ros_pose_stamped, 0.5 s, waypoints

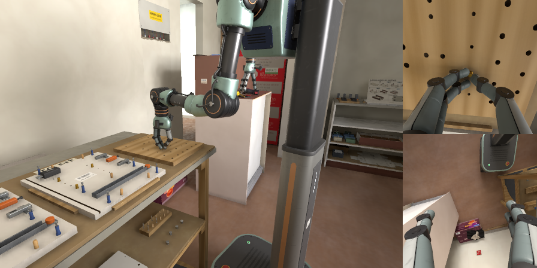R 351 -381 279, 0 0 -100, 0 100 0, 126, tips 0 -75 146, 12 74 147, -12 74 147. L 429 255 49, 7 -5 -100, -97 -22 -6, 0, tips 0 10 146, 12 -9 148, -12 -6 147. Base. Camera -333 864 393, 63 -72 -29, -76 -65 0
right_pose: {position: {x: 0.3509, y: -0.3808, z: 0.2795}, orientation: {x: 0.000, y: -1.000, z: -0.001, w: 0.001}}
right_gripper: {position: 0.1261}
right_thumb: {thumb_x: 0.0000, thumb_y: -0.0749, thumb_z: 0.1456}
right_index: {index_x: 0.0115, index_y: 0.0736, index_z: 0.1467}
right_middle: {middle_x: -0.0115, middle_y: 0.0736, middle_z: 0.1467}
left_pose: {position: {x: 0.4294, y: 0.2547, z: 0.0486}, orientation: {x: -0.781, y: 0.623, z: -0.042, w: 0.003}}
left_gripper: {position: 0.0000}
left_thumb: {thumb_x: 0.0000, thumb_y: 0.0096, thumb_z: 0.1461}
left_index: {index_x: 0.0115, index_y: -0.0091, index_z: 0.1477}
left_middle: {middle_x: -0.0115, middle_y: -0.0058, middle_z: 0.1467}
base: {forward: 0.0000, left: 0.0000, turn_left: 0.000}

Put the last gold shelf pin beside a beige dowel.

right_pose: {position: {x: 0.3512, y: -0.3810, z: 0.2793}, orientation: {x: 0.000, y: -1.000, z: -0.001, w: 0.001}}
left_pose: {position: {x: 0.4290, y: 0.2547, z: 0.0583}, orientation: {x: -0.781, y: 0.623, z: -0.042, w: 0.003}}
left_thumb: {thumb_x: 0.0000, thumb_y: 0.0019, thumb_z: 0.1420}
left_index: {index_x: 0.0115, index_y: -0.0004, index_z: 0.1431}
left_middle: {middle_x: -0.0115, middle_y: -0.0003, middle_z: 0.1442}
base: {forward: 0.0001, left: -0.0001, turn_left: 0.000}
